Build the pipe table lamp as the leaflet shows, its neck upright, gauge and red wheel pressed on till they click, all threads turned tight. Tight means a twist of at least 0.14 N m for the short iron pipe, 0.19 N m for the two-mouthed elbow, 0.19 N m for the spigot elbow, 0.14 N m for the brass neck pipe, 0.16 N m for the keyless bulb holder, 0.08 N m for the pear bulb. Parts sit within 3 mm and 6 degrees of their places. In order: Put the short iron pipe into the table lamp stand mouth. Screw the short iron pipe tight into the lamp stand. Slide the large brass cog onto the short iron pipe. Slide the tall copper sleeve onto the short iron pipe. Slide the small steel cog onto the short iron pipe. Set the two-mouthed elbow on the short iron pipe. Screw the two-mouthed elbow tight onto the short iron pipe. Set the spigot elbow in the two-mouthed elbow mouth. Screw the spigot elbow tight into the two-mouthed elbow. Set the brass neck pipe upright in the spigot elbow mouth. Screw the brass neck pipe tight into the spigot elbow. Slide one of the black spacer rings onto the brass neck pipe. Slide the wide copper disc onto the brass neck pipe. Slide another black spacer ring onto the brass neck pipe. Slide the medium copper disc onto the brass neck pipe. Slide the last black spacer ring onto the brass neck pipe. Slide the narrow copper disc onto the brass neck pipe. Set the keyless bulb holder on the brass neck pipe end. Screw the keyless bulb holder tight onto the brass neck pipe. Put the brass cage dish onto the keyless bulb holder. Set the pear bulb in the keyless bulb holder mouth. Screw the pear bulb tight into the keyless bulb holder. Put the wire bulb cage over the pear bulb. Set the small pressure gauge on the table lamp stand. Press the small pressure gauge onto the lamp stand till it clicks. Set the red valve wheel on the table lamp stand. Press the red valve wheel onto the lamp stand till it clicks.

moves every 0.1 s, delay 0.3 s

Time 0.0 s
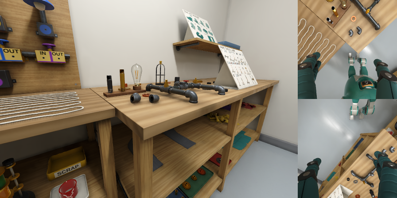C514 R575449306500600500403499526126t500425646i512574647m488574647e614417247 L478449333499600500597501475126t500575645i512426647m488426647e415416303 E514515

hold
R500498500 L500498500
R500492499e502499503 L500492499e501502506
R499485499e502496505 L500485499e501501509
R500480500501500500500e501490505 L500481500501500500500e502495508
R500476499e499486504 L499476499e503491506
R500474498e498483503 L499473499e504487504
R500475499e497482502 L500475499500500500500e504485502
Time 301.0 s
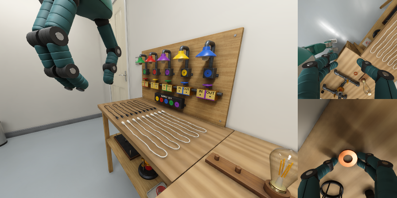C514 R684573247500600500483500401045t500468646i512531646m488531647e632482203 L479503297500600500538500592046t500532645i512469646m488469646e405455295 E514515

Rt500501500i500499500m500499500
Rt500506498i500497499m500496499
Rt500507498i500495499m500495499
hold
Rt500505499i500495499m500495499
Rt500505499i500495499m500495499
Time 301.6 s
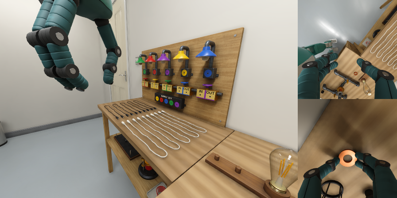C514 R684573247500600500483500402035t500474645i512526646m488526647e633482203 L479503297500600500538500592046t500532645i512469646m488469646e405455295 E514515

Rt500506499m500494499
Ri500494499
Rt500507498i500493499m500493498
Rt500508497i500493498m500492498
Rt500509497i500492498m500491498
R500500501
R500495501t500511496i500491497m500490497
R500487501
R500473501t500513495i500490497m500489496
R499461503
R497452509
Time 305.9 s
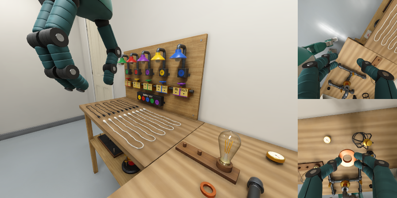C514 R625522304500600500563500422028t500478645i512524646m488524646e621463234 L479503297500600500538500592046t500532645i512469646m488469646e401455295 E514515

B474478457
R499500502499500500500 B482484470
B491492484
hold
hold
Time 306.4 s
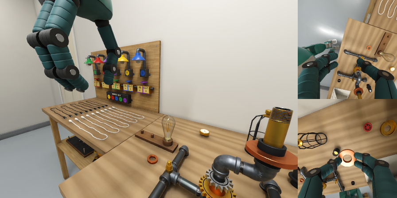C513 R625522304500600501563501423028t500478645i512524646m488524646e622463233 L479503297500600501538500593046t500532645i512469646m488469646e402455295 E514515

hold
hold
hold
hold
hold
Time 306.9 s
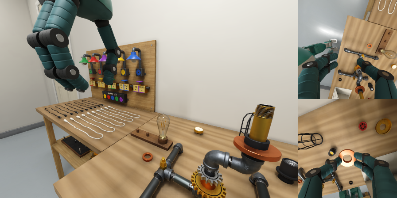C514 R625522304500600500563500423028t500478645i512524646m488524646e624463230 L479503297500600500538500593046t500532645i512469646m488469646e405455294 E514515

hold
hold
hold
E492501
E469502
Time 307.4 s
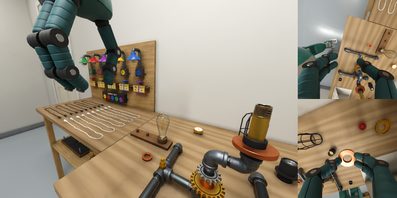C514 R625522304500600500563500422028t500478645i512524646m488524646e623463230 L479503297500600500538500592046t500532645i512469646m488469646e405455295 E514515

E443504
E429505
E438505
hold
hold
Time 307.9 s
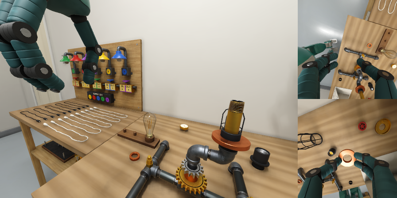C514 R613522322500600500574500432028t500478645i512524646m488524646e622463248 L469503293500600500524500597046t500532645i512469646m488469646e396455280 E506515

hold
hold
hold
hold
hold
R490494494
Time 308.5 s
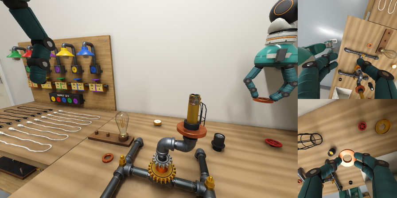C515 R595522340500600500584500446028t500478645i512524646m488524646e617463269 L458503286500600500507500600046t500532645i512469646m488469646e389455261 E496516

R479489488500499500500
R467485481501497500500
R459483476500496499500
R454481474500496499500
R452481473500495500500
R452480472500494500500
R452480472500494499500
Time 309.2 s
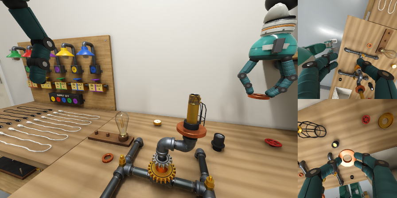C515 R582516333501600501586500449028t500478645i512524646m488524646e617460267 L458502286500600500507500600046t500532645i512469646m488469646e389455261 E496516

R452480472500495499500
R451481472500495500500e480487513
R451480473500494500500e477485514
R451480472499494500500e473486515
R452483472499495499500
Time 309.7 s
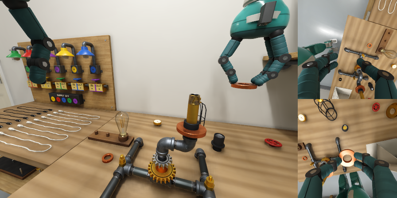C515 R555505318502600502591499458028t500478645i512524646m488524646e612455271 L458503286500600500507500600046t500532645i512469646m488469646e389455261 E496516

R455486474500496499500
R463499480500497500500
R473510485500497500500
R485517491
R494518496
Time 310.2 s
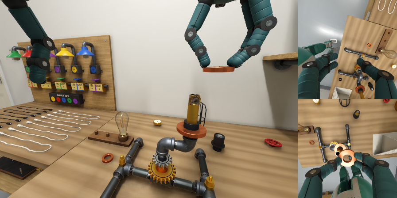C515 R529496303503600502594497467028t500478645i512524646m488524646e597448279 L458503286500600500507500600046t500532645i512469646m488469646e389455261 E496516

R499512499500499501500
hold
hold
hold
hold
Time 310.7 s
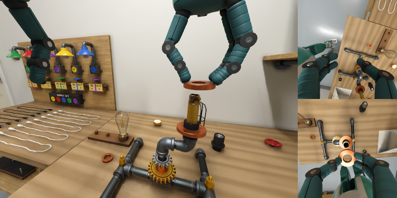C515 R521503298503600502595498470028t500478645i512524646m488524646e592450282 L458503286500600500507500600046t500532645i512469646m488469646e389455261 E496516

hold
R500499501
R500499502
hold
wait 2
R502504507499500501500
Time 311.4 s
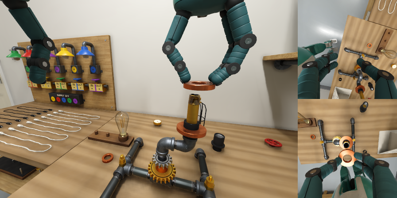C515 R521503299503600502596498471028t500478645i512524646m488524646e592450282 L458503286500600500507500600046t500532645i512469646m488469646e389455261 E496516

R504508515
R506509518498501502500
R505508515
R503505509500500501500
hold
hold
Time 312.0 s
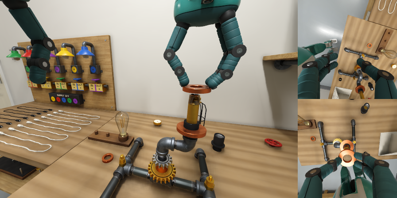C515 R523505304501600500595499470028t500478645i512524646m488524646e593453283 L458503286500600500507500600046t500532645i512469646m488469646e389455261 E496516

hold
R500503500
R500506500499500501500
hold
hold
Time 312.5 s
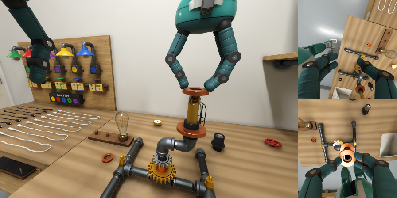C515 R523507306500600500595500470028t500478645i512524646m488524646e594454283 L458503286500600500507500600046t500532645i512469646m488469646e389454261 E496516

hold
hold
R500511500
R500522500499500500500
R500527499
R500524499
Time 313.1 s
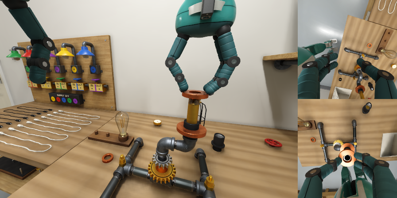C515 R523508306499600499595500470028t500478645i512524646m488524646e594455283 L458503286500600500507500600046t500532645i512469646m488469646e389455261 E496516

R500518500
R500512500499500500500i500489497m500488497
Rt500508497i500493498m500493498
R500502500t500499500i500501500m500500499
Rt500492500i500506500m500506500
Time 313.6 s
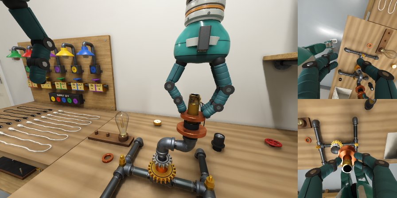C515 R523520306499600498595500470028t500478645i512524646m488524646e595461284 L458503286500600500507500600046t500532645i512469646m488469646e389455261 E496516

Rt500491501i500507501m500507501
Rm500506501
hold
Ri500501500m500501500
hold
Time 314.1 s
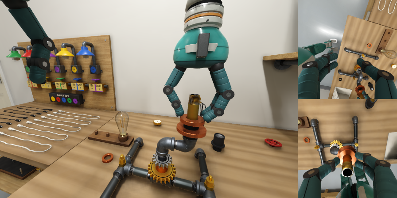C515 R523522306499600497595500470038t500472645i512527646m488528646e594462284 L458503286500600500507500600046t500532645i512469646m488469646e389454261 E496516

hold
R500489500e500491499 L510504498500498500500
R500478500e500485498 L521510495500495500500
R500470500 L534517493500491500500
R501467500 L543523492500487500500
R503473503 L547526490500484500500
R506482506t500496500i500504500m500504500 L549527489500482500500
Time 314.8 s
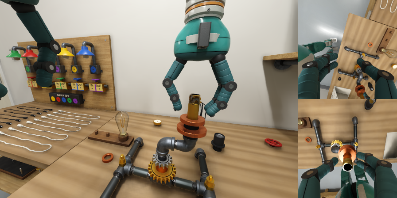C515 R523517306499600497595500470044t500469646i512530647m488530647e594459284 L463504285500600500503500600046t500532645i512469646m488469646e392455264 E496516

R513488514 L550527490500480500500
R521489523500501500500 L550527490500479499500
R529492532500509500500 L550527489500478499500e549510516
R534496538501518500500 L550527489500477499500
R536500540501527499500 L550527490500476499500
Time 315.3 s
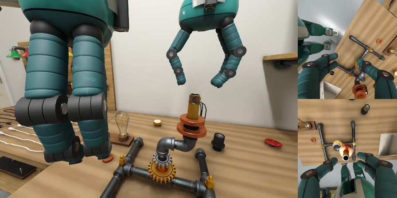C515 R526505309499600497595500470049t500466646i512532647m488532647e595453282 L488518280499600500473499596046t500532645i512469646m488469646e414460278 E496516

R536503540501533499500 L550527490500476499500
R532501538502531499500 L550527490500477500500
R529499534502526499500 L549527489500478500500
R522498526501516500500 L549527489501478499500
R514499517501507500500 L548528489501479499500
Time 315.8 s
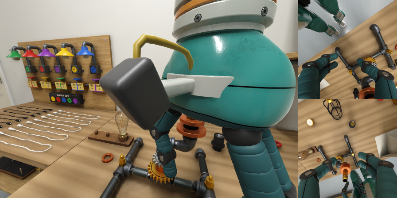C515 R544503329499600498578500437051t500465646i512534647m488534647e599454280 L515533274500600500436500576046t500532645i512469646m488469646e441468284 E496516

R507500509 L547530490500481499500
L544533491500483499500
L533534493500486499500e534519484
L522532496500489499500
L512526498500493499500
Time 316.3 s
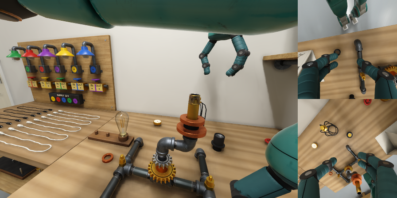C515 R555503341499600500558500419051t500465646i512534647m488534647e598454281 L542549268499600500411499546046t500532645i512469646m488469646e469478280 E496516

L505521499500496500500
L501512500501498500500
L500504500
hold
hold
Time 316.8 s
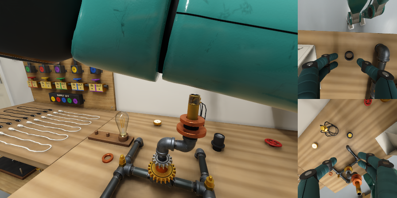C515 R555503341499600500558500419051t500465646i512534647m488534647e598455281 L553564266500600500404500529046t500532645i512469646m488469646e481488273 E496516

L496506503
L494513506499500499500
R500500500 L495516505
L498517503
L500514500
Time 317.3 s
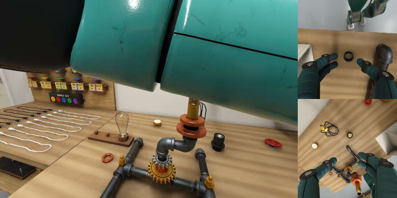C515 R555503341499600500558501419051t500465646i512534647m488534647e598454281 L552567267500600500404500528046t500532645i512469646m488469646e480489273 E496516

L500510499
hold
hold
hold
L500500500
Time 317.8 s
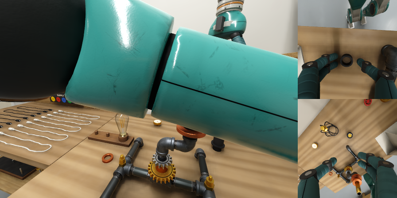C515 R555503341499600500558501419051t500465646i512534647m488534647e598454281 L551574268500600500404501528046t500532645i512469646m488469646e479494273 E496516

L500498500t500497500i500504500m500503500
Lt500496500m500504500
Lt500496500i500505500m500504500
Lt500496500i500505500m500504500
Lt500496500i500504500m500504500
Lt500496500i500504500m500504500
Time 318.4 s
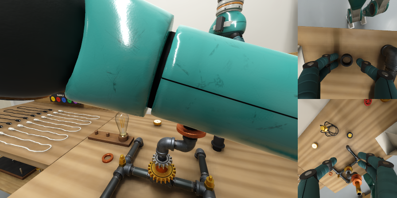C515 R555503341499600500558501419051t500465646i512534647m488534647e598454281 L551573267500600500404501528041t500530645i512471646m488471646e479493273 E496516

Lt500496500i500504500m500504500
Lt500496500i500504500m500504500
Lt500496500i500504500m500504500
Lt500496500i500504500m500504500
Lt500501500i500499500m500504500
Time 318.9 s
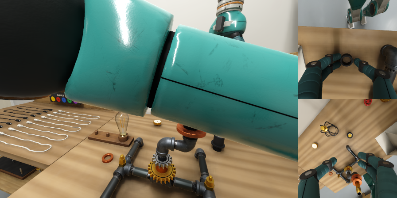C515 R555503341499600500558501419051t500465646i512534647m488534647e598454281 L551573268501600500404501528030t500524645i512478646m488477646e479493273 E496516

Lt500497499i500502499m500501500
Lt500491497i500507498m500505498
Lt500487496i500509498m500507498
Lt500489496
Lt500489496i500509497m500508497
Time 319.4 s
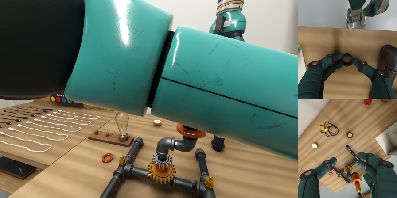C515 R555503341499600500558501419051t500465646i512534647m488534647e598454281 L551573268501600500404501528025t500522645i512479647m488480646e479493273 E496516

Li500510497
hold
Lt500489496
hold
hold
